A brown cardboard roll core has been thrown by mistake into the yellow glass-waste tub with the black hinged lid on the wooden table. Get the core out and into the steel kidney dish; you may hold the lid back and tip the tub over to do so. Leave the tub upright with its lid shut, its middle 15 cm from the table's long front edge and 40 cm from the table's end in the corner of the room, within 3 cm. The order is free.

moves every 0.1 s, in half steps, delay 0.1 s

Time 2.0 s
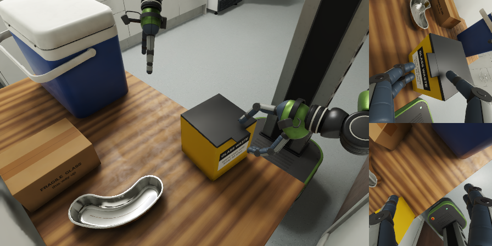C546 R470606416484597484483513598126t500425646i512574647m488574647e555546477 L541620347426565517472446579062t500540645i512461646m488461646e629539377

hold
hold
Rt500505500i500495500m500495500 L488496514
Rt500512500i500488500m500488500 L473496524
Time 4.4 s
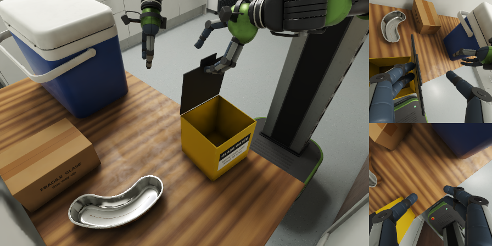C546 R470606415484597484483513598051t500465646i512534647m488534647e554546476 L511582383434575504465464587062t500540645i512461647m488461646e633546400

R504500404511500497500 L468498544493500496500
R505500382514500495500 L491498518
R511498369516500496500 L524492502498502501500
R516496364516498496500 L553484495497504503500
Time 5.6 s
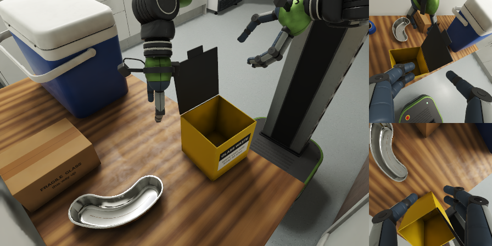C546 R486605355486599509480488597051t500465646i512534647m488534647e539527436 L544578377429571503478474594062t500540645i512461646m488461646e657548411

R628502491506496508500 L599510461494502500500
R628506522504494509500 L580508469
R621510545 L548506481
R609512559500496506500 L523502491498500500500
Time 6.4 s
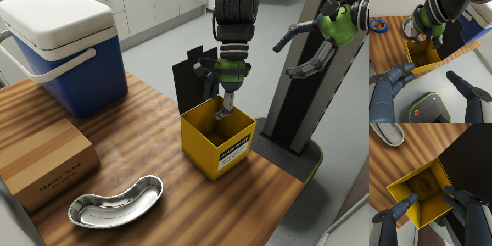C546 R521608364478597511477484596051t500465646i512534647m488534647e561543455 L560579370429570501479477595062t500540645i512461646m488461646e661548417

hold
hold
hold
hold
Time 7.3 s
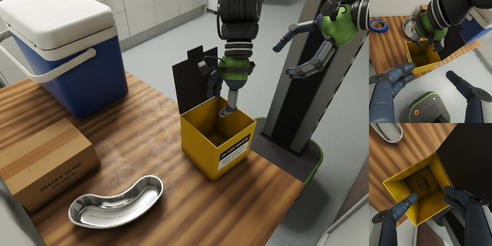C546 R522608365479597511477484596051t500465646i512534647m488534647e562543456 L560579370429570501479477595062t500540645i512461646m488461646e661548417

R501498502
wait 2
R500504498499506504500
R500508492496508507500
R500508492497508505500
hold
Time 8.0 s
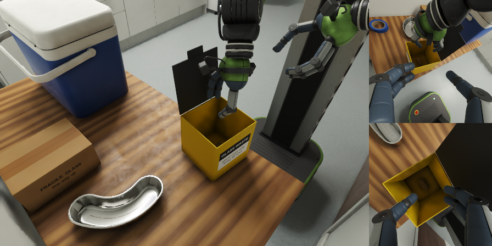C546 R522609364477597511480485597051t500465646i512534647m488534647e562543455 L560579370429570501479477595062t500540645i512461646m488461646e661548417

hold
hold
hold
R500504502e500506498 L500504502e499506498
R500516502e500516498 L500516502e499518498
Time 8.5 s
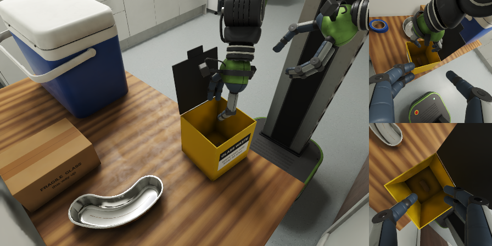C546 R522610363476597510481485597051t500465646i512534647m488534647e562543455 L560580370429570501479477595062t500540645i512461646m488461646e661548417

R501530502e500530498 L501530502e499532498
R501542502e500542498 L501542502e498544500
R501554502e500550498 L501554502e498550500
R500562502e499552498 L501562502e498552500
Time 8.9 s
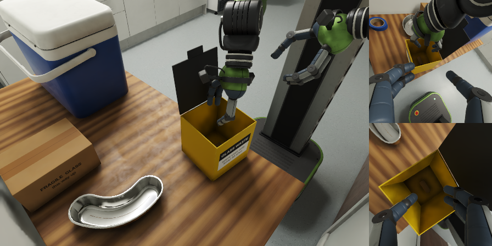C546 R522618363476597510481485597051t500465646i512534647m488534647e562550455 L560588370429570501479477595062t500540645i512461646m488461646e661554417

R500560502e499552498 L501560502e499552498
R501554502e499552498 L500554502e499552498
R501552502e500552498 L500552502e499552498
R501552502e500552498 L501552502e499552498
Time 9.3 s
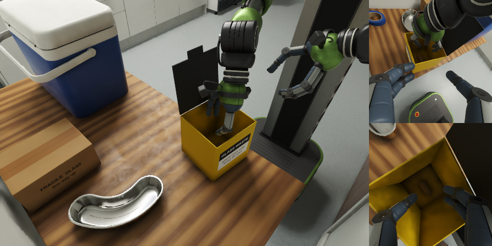C546 R522627363476597510481485597051t500465646i512534647m488534647e562559455 L560597370429570501479477595062t500540645i512461646m488461646e661564417

R501550502e500552498 L501548502e498552500
R500548502e500552498 L501548502e498552500
R500548502e500552498 L501548502e499552498
R500550502e500552498 L501550502e499552498
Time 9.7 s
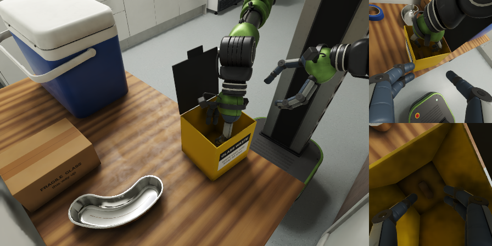C546 R521637363476597510481485597051t500465646i512534647m488534647e562568455 L560607370429570501479477595062t500540645i512461646m488461646e661573417

R501552502e500552498 L501552502e499552498
R501550502e500552498 L500550502e499552498
R501550502e500552498 L500552502e499552498
R501550502e500552498 L500550500e499552498
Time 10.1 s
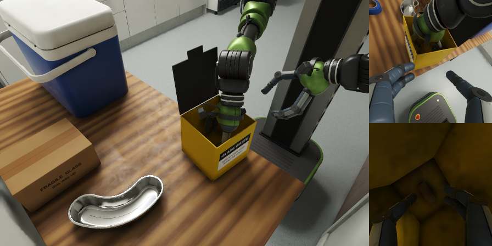C546 R522645363476597510481485597051t500465646i512534647m488534647e562577455 L560615370429570501479477595062t500540645i512461646m488461646e661582417

R501550502e500552498 L502550500e499552498
R500544502e500552498 L501544502e498552500
R500534500e500550500 L501534502e499550498
R500520500e500534500 L501520502e499534498
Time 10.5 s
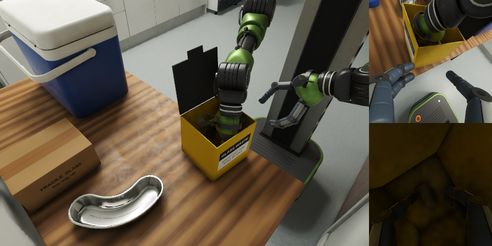C546 R522653363476597510481485597051t500465646i512534647m488534647e562586455 L560623370429570501479477595062t500540645i512461646m488461646e661591417

hold
hold
R501500502
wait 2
Rt500505500i500495500m500495500
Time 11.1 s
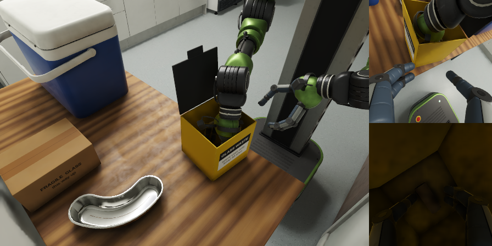C546 R522654363476597510481485597051t500465646i512534647m488534647e562588455 L560624370429570501479477595062t500540645i512461646m488461646e661593417

Rt500512500i500488500m500488500
Rt500512500i500488500m500488500 L500500502
Rt500513500i500487500m500487500
Rt500503499i500498499m500498499
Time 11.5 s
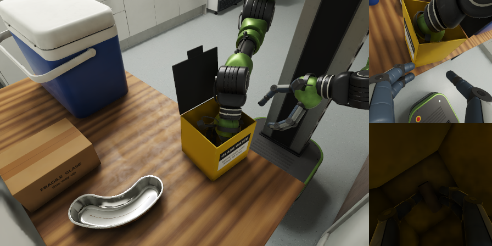C546 R522654363476597510481485597027t500478646i512522647m488522647e562588455 L560624370429570501479477595062t500540645i512461646m488461646e661593417

Rt500506498i500495498m500495498
Rt500507497i500495498m500493498
Rt500509497i500493498m500492498
Rt500507498i500495499m500494499
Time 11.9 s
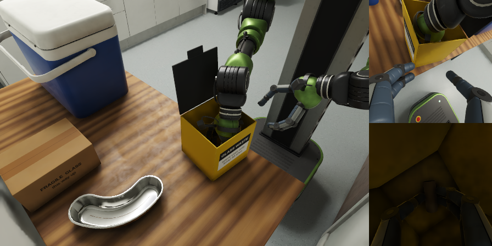C546 R522654363476597510481485597019t500482644i512518645m488519646e562588455 L560624370429570501479477595062t500540645i512461646m488461646e661593417

hold
hold
Ri500495499m500494498
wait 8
R500494502
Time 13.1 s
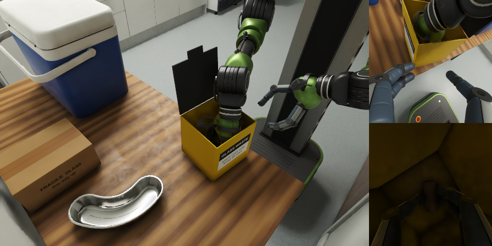C546 R522654363476597510481485597019t500482644i512518646m488519646e562588455 L560624370429570501479477595062t500540645i512461646m488461646e661593417

R500478502
R501456502
R501430502
R501410502
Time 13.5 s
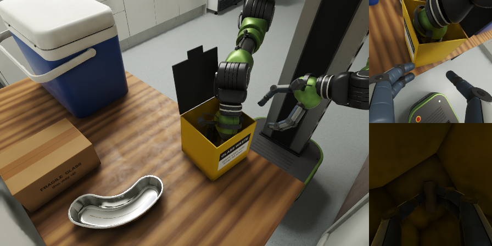C546 R522648364476597510481485597019t500482644i512518646m488519646e563588456 L560624370429570501479477595062t500540645i512461646m488461646e661593417

R500398500
R500392500
R498390500
R495390497498498500500
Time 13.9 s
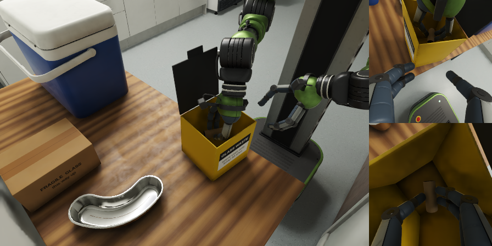C546 R522630363476597510481485597019t500482644i512518646m488519646e562587455 L560624370429570501479477595062t500540645i512461646m488461646e661593417

R478392482492492500500
R459398467484488498500 L501496502498500500500
R437408455480484497500 L502490509488500497500
R421420453480484497500 L502478517479502493500
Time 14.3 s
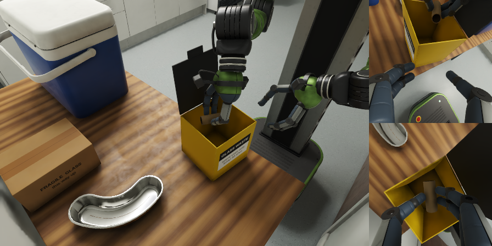C546 R515612358477597501475493597019t500482644i512518646m488519646e558585449 L560623370429571500478478595062t500540645i512461646m488461646e662593417

R407434454480486499500 L499454535471502491500
R397448457482486499500 L490430549468504490500
R387462465481488503500 L467414556475504492500
R381476474480488505500 L445408556483504494500
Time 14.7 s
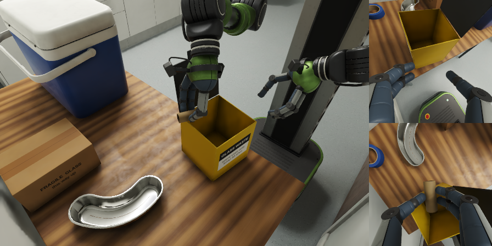C546 R498603350478597489467503594019t500482644i512518646m488519646e548579442 L558614377433574489479496598062t500540645i512461646m488461646e665592418

R378492486478488507500 L423410551493502496500
R378508500475490510500 L412414546497502495500
R385524522472490513500 L405416542
R397538546467490516500 L403420541500502498500
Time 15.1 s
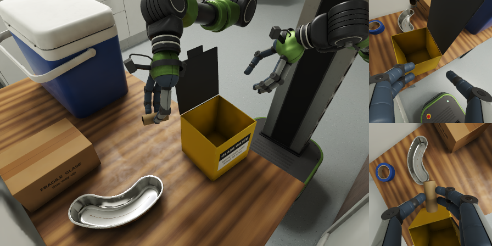C546 R477603349474593474460515591019t500482644i512518646m488519646e539576444 L544599385436575487480500598062t500540645i512461646m488461646e654593409

R421548567466492518500 L404424538500502498500
R445554579466494518500 L407430534500502498500
R468548577469494517500 L419440527500502498500
R486538564476496514500 L437454521
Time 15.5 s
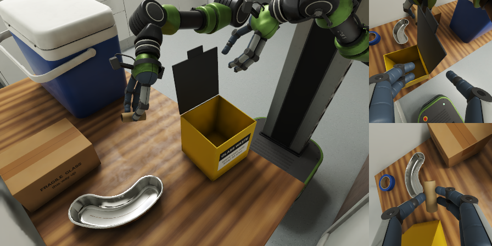C546 R465612361467583455454527585019t500482644i512518646m488519646e541583457 L527587391437576487481501598062t500540645i512461646m488461646e635591403

R496522540485498509500 L462472511
L484486504
hold
hold
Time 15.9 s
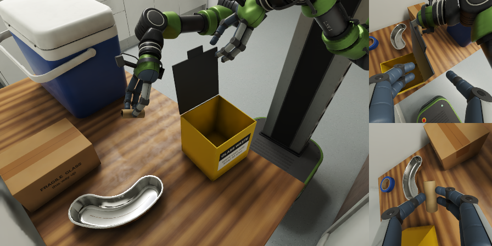C546 R464615365464578449452531582019t500482644i512518646m488519646e544585461 L522583392437577488482501598062t500540645i512461646m488461646e629590402

hold
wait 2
R504500501
L504498499
hold
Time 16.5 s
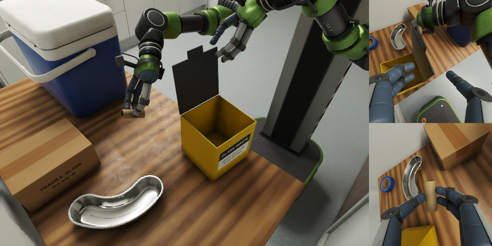C546 R465615365464579450452531582019t500482644i512518646m488519646e544585461 L522583392437577488482500598062t500540645i512461646m488461646e629590402

hold
L502500500
Rt500505499i500494498m500493498
hold
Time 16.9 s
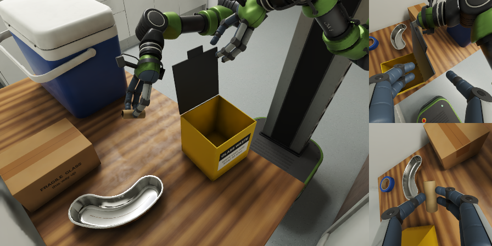C546 R465615365464579450452531582019t500482644i512517646m488519646e544585461 L523583392437576488482500598062t500540645i512461646m488461646e629590402

R502492482500496500500 L494512492
R502482453499492498500 L481530479502498500500
R504476419499490496500 L471548466
R507476392500488494500 L469560459
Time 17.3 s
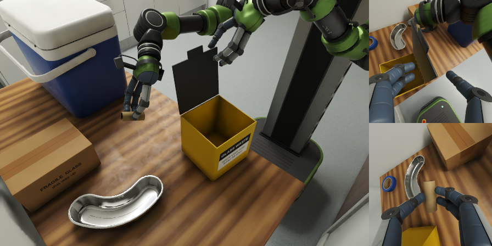C546 R465613359467579448450532580019t500481645i512517646m488518646e541583457 L520588390437577488481500598062t500540645i512461646m488461646e629589401

R513480377501490496500 L488554451507500504500
R518486371502494500500t500507498 L516538446518502509500
R524490372503500505500 L543526437530504512500
R528494375504504509500 L559522430537506516500
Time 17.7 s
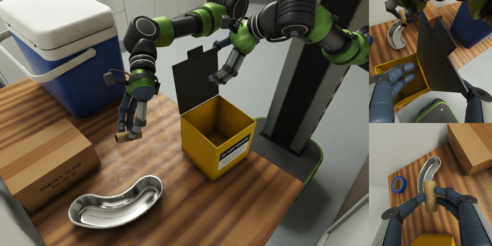C546 R466611337470580448447531579018t500482645i512515645m488518646e534574443 L520596380434575496482490598062t500540645i512461646m488461646e632590399

R527496387503506511500 L560516426541506517500
R524500405503508511500 L554506425543506519500
R516500436502508509500 L548504425541506519500
R510500468 L544516424537506516500
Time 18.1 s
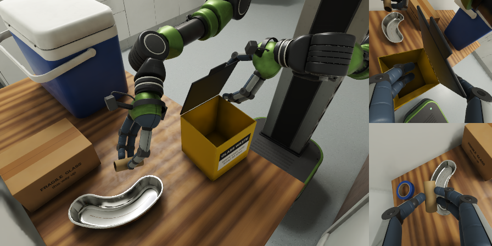C546 R470611319463579451449526582018t500482645i512515645m488518646e533565431 L529598368427566516488464593062t500540645i512461646m488461646e636590395

R504498491t500506498i500498499 L541532428533504515500
Rt500504499i500499500m500495499 L538546431530504512500
R501496502 L535554445526504511500
L528554455522502510500
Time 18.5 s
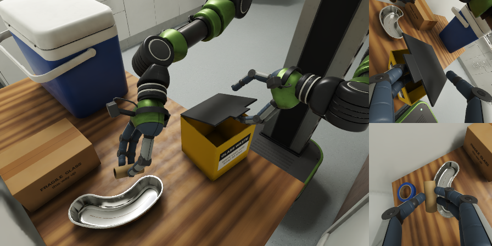C546 R470611318462579452449526582018t500482645i512516646m488518646e534564430 L535604356423556531495447584062t500540645i512461646m488461646e636589389

Rt500505499 L522554470517502506500
L512554485511502505500
L505550495508502502500
L502546500504500501500
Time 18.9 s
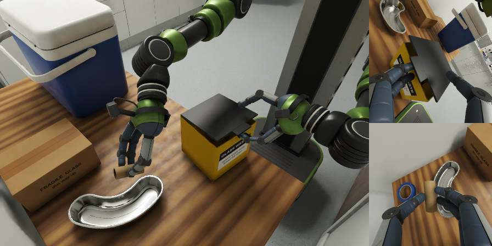C546 R470611318462579451449526582018t500482645i512516646m488518646e534564430 L538614352422550536498439579062t500540645i512461646m488461646e635588385

L504540501
L506536500
L515524491
L526512480
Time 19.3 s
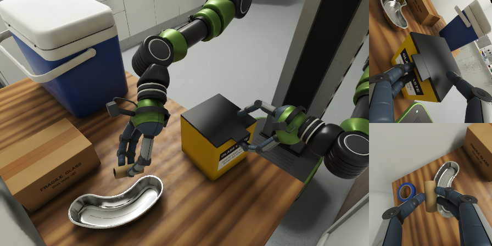C546 R470611318462579451449526582018t500482645i512516646m488518646e534564430 L539620351421550537498438579062t500540645i512461646m488461646e635588385

L538502471496500499500
L545494468492500498500
L550488475484498498500
L553484485472498497500
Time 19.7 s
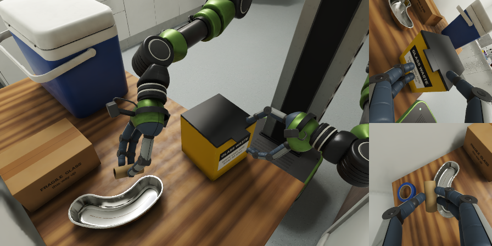C546 R470611318462579451449526582018t500482645i512516646m488518646e534564430 L546620346422552534497442581062t500540645i512461646m488461646e637588384

L552486497462500496500
L548488506456504495500
L540494514454506495500
L532496519454508493500
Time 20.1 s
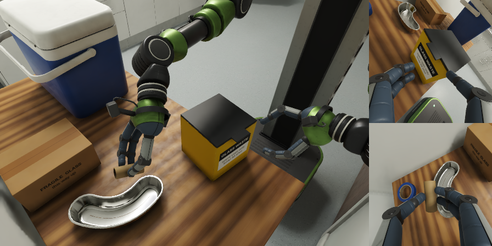C546 R470611318462579451449526582018t500482645i512516646m488518646e534564430 L554619345423560521497463593062t500540645i512461646m488461646e643591391

L526498521454510493500
L523500524454510493500
L518502525454510493500
L516502525454512493500
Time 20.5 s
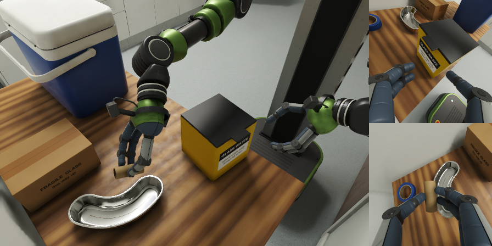C546 R470611318462579451449526582018t500482645i512516646m488518646e534564430 L558619349427567508501490599062t500540645i512461646m488461646e647592398

L514502524452512492500
L515502522453512490500
L513502524455512491500
L511502521455512491500
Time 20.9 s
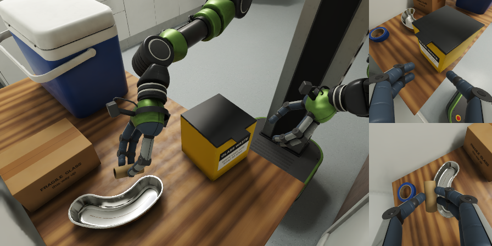C546 R470611318462579451449526582018t500482645i512516646m488518646e534564430 L561620352430571493509518598062t500540645i512461646m488461646e651593405

L509502521455512491500
L509502521457510491500
L508502518461510492500
L509502515467508492500
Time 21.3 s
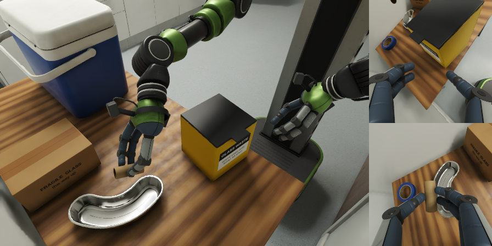C546 R470611318462579451449526582018t500482645i512516646m488518646e534564430 L562620355433571479516542590062t500540645i512461646m488461646e656593411

L506500510477506494500
hold
hold
hold
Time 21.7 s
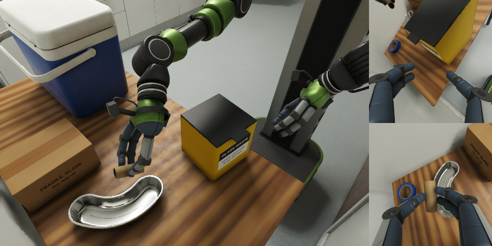C546 R470611318462579451449526582018t500482645i512516646m488518646e534564430 L563620356434570474520550584062t500540645i512461646m488461646e658593413

hold
Rt500505498m500493498
hold
R501496502
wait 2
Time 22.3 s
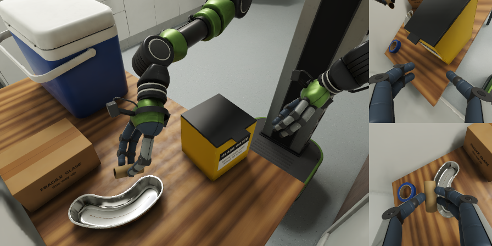C546 R470611318462579451449526582018t500482645i512516646m488518646e534564430 L563620356434570474520550584062t500540645i512461646m488461646e658593413

hold
R501502502 L501504502
R501514502e498514500 L501516502e499516498
R501532502e498532500 L501534502e499534498
R501550502e499546498 L501550502e499550498
R500562502e497550497 L500562500e500554500
